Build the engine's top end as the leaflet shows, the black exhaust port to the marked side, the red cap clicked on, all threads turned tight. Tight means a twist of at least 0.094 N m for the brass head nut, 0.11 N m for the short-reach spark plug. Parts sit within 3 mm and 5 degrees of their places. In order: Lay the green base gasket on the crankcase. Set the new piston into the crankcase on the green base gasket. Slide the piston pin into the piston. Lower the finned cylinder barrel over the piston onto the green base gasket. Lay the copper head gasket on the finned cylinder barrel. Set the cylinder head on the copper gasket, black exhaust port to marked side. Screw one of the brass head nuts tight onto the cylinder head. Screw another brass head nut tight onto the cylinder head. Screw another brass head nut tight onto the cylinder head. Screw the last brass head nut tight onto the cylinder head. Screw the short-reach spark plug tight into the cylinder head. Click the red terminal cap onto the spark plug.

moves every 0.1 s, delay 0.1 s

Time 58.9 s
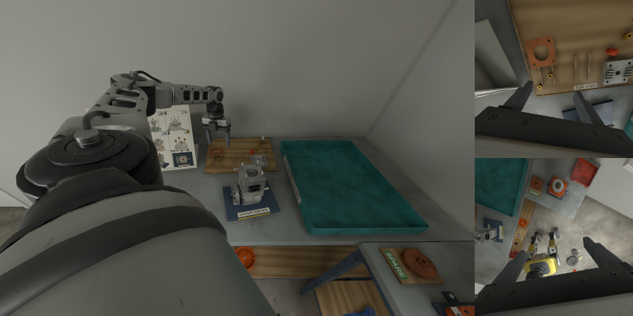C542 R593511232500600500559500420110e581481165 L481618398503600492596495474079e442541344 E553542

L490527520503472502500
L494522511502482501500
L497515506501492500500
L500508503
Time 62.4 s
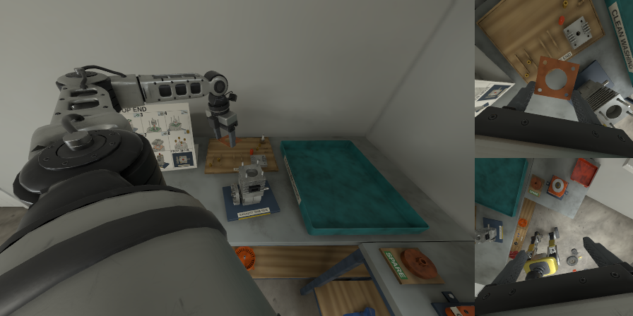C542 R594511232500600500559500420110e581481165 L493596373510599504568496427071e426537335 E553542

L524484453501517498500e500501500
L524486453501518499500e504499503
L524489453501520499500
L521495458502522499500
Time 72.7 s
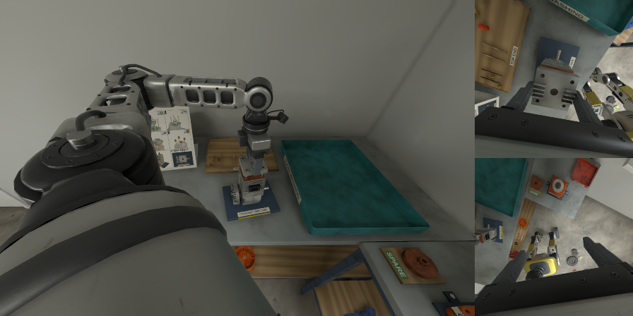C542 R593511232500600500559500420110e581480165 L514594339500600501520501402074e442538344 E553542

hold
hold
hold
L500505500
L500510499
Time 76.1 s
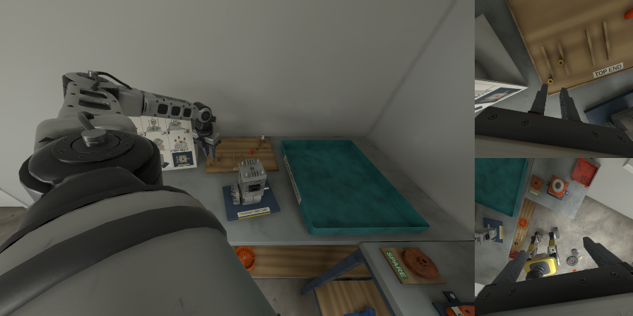C542 R593511232500600500559500420110e581481165 L471627386504600506586500450024e427538335 E553542

L500505501
L500501500
hold
L500500500500499500500
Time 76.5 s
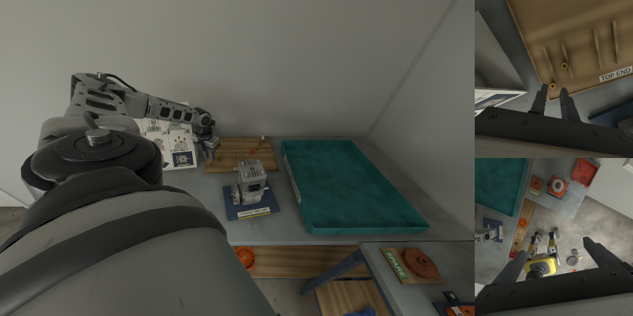C542 R593511232500600500559500420110e581481166 L471630386504600507586500449024e427539336 E553542

L500500500
L500500500500500500500
hold
hold
L499509499500502500500
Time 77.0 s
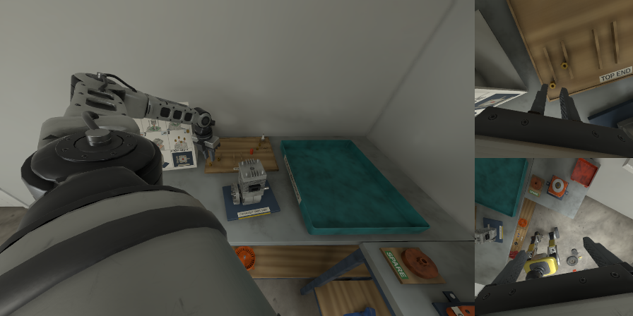C542 R593511232500600500559500420110e581480166 L471630386504600507587500450024e427539336 E553542

L498518498500503500500
L499518499500502500500
L499513500500501500500
L500507500
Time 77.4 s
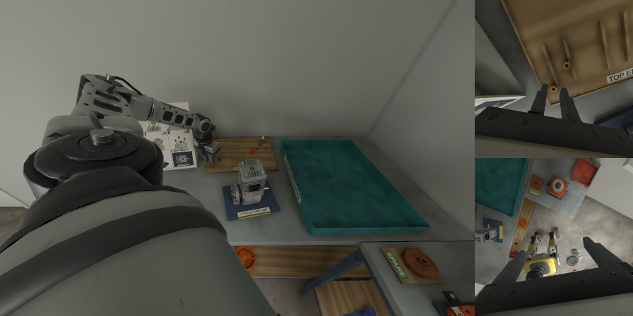C542 R593511232500600500559500420110e581480165 L471636386504600507585500447024e429540337 E553542

hold
hold
L500499500500500500482
hold
L500500500
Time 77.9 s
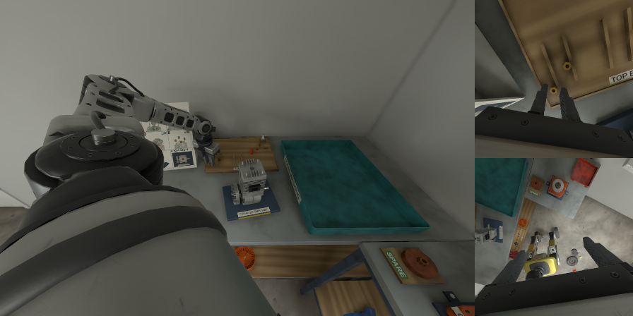C542 R593511232500600500559500420110e581480166 L471637386504600507585500447012e430540338 E553542

hold
hold
hold
L500488500500499500500
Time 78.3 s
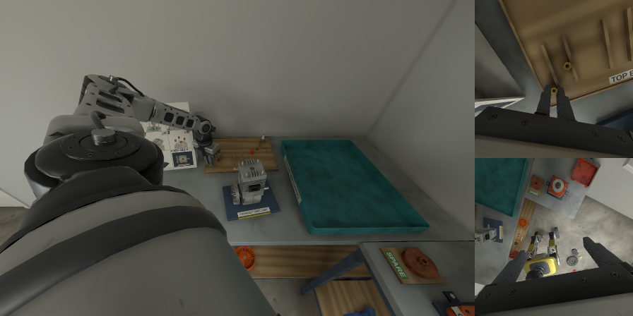C542 R593511232500600500559500420110e581480166 L471637386504600507585500447012e430540338 E553542

L501475499500497500500
L505462495500495500500
L511455490500492500500
L517454484500491500500
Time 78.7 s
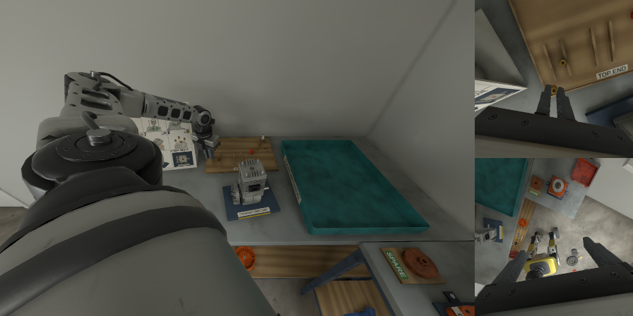C542 R593511232500600500559500420110e581480166 L472624384504600507588500452012e426538335 E553542

L521457479499491500500
L525462475499492500500e496501497
L529467472499492500500e500502501
L532470470500493500500e505501505
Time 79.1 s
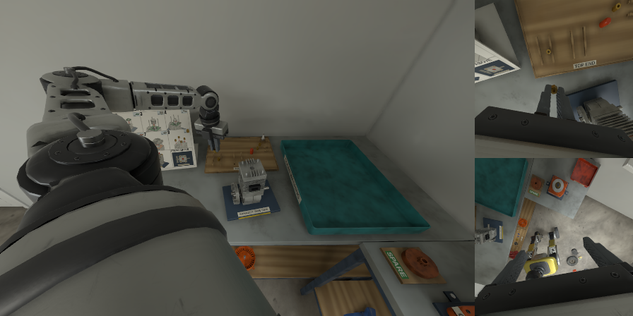C542 R594510232500600500559500420110e581480166 L482606374503600507593500464012e421536331 E553542

L533473468500494500500e510500508
L534476467499493500500e514501511
L534477467499493500500
L535478467500494500500
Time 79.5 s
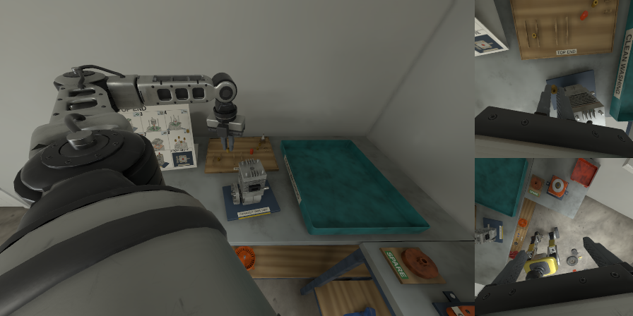C542 R593510232500600500559500420110e581480166 L498593358502600508597500476012e427537336 E553542

L535479466500494500500
L535481465499493500500
Re500500499 L536485466499492500500e536495518
L534494468500492499500
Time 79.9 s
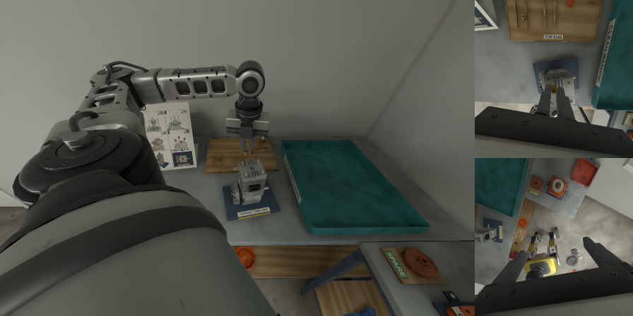C542 R593510232500600500559500420110e581480166 L512585345501600508599500484012e437537342 E553542

L528503472500492499500
L518511482500495500500
L508514493500498500500
L502510498
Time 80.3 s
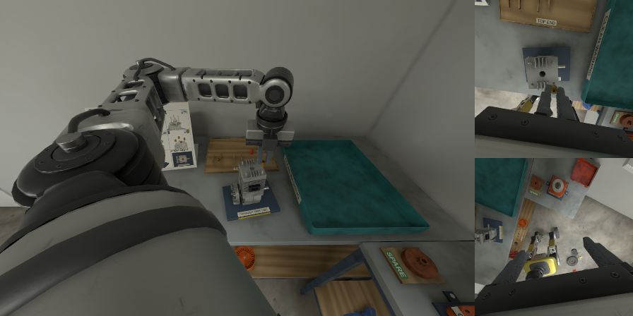C542 R593511232500600500559500420110e581480166 L522587334500600508600501493012e451536347 E553542

hold
hold
hold
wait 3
L500504499
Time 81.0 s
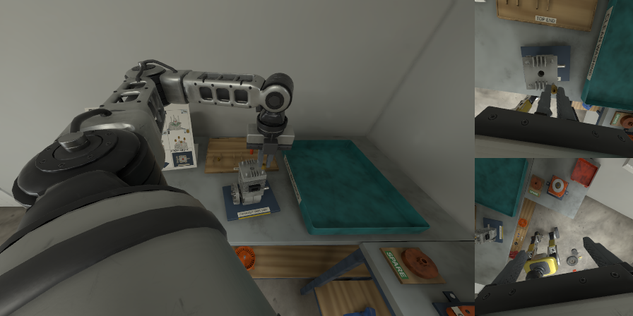C542 R593511232500600500559500420110e581480166 L522589334501600508600500493012e452537347 E553542

L500508499
L500508499
L500507499
L500507500
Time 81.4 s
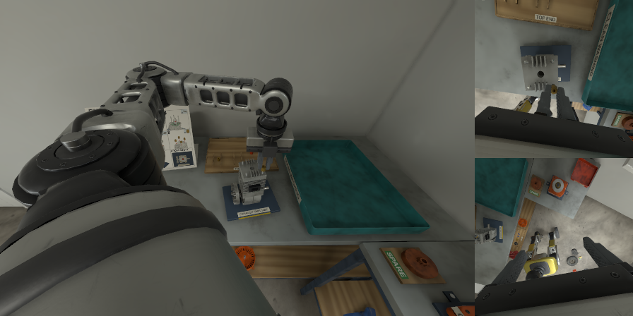C542 R593511232500600500559500420110e581480166 L522591334500600508600500493012e452537347 E553542

L500507499
hold
hold
L501502499499524500500
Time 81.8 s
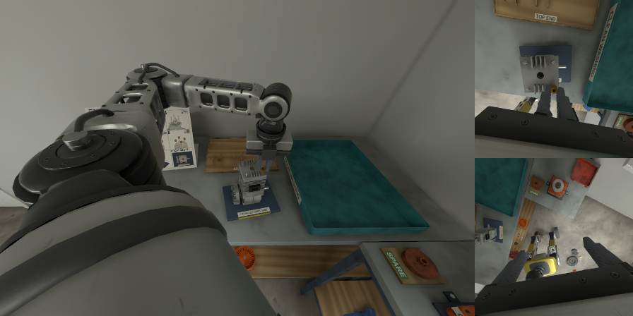C542 R593511232500600500559500420110e581481166 L522593334500600509600500494012e452538347 E553542

L501502499499547500500
L501502499499555500500
L502502499499557500500
L502502499500557500500e493498499
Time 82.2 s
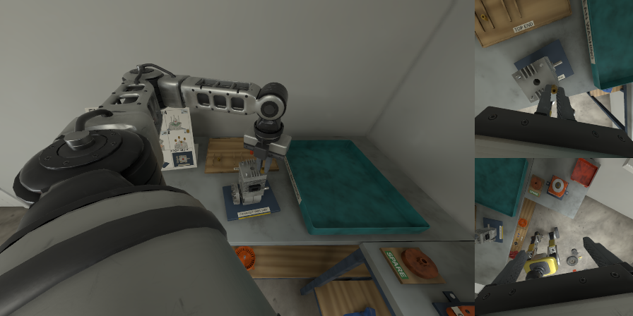C542 R593510232500600500559500420110e581481166 L522593334504600507582500442012e450538346 E553542

L502502499500557500500
L503502499499557500500
L503502498499557500500
L503502498499557499500
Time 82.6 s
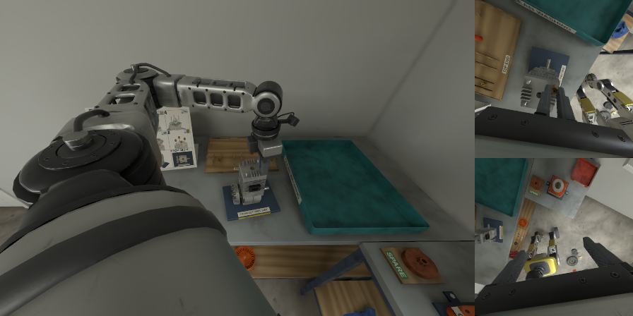C542 R593510232500600500559500420110e581481166 L522593334507600500499500400012e447538346 E553542

L503502498499557499500
L503502497499557499500e505498502
L503502497499557499500
L503502497499557499500
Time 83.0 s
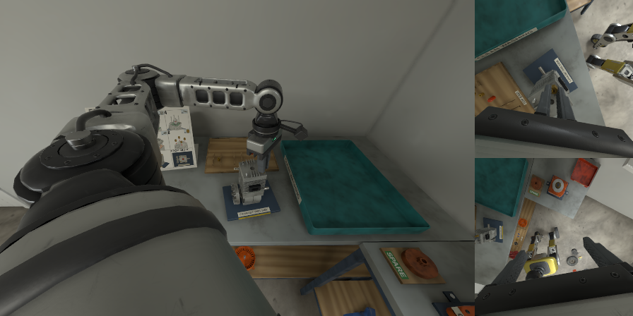C542 R593511232500600500559500420110e581481165 L522594334505600495432500427012e448538346 E553542

L502502497499557499500
L502502496499557499500
L502502496499557499500e508499503
L502502496499557500500e509497503
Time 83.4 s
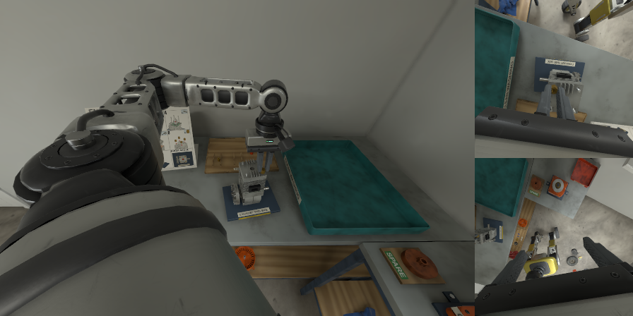C542 R594511232500600500559500420110e581481165 L522594334498600493401499514012e452538347 E553542

L501502496499557500500
L501502496498557500500
L501502496498557500500
L500502497499557500500
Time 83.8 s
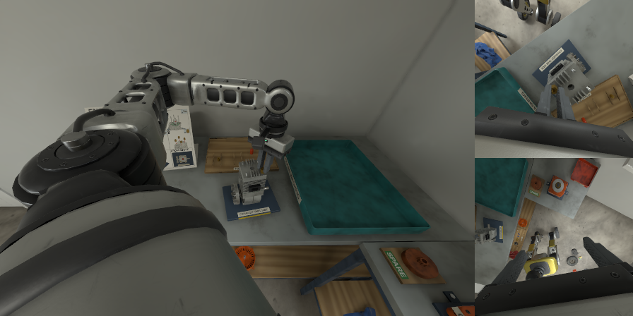C542 R593510232500600500559500420110e581480165 L522593334493600496437499577012e455538348 E553542

L500502497499553500500
L500502497498533500500
L500501497498512500500
hold
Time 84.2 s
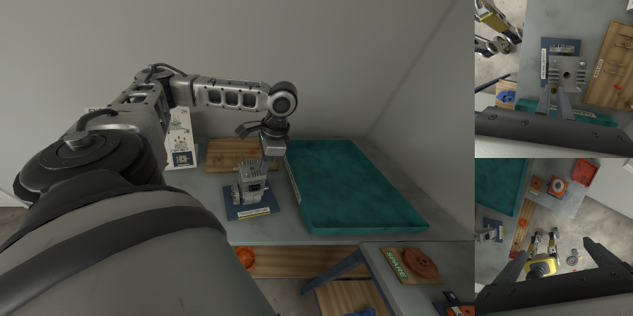C542 R593510232500600500559500420110e581480165 L522593334492600501501499600012e456538348 E553542

L500501497499501500500
L500501497499501500510
hold
hold
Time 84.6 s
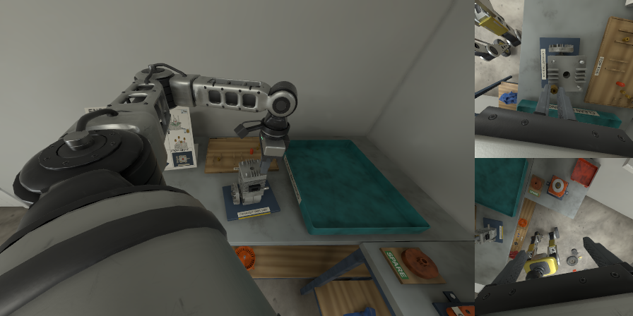C542 R593510232500600500559500420110e581480166 L522594333492600501504500600022e456538348 E553542

hold
L500501500500498499500
L501501500500491496500
L501502501500482493500e487498497
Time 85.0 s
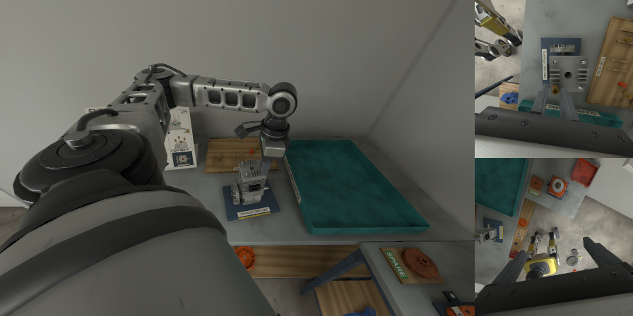C542 R593510232500600500559500420110e581480166 L522594333493600500503500600022e455538348 E553542

L500501501501466494500
L500500500501451498500
L500500500500444500500
L501500500500443500500
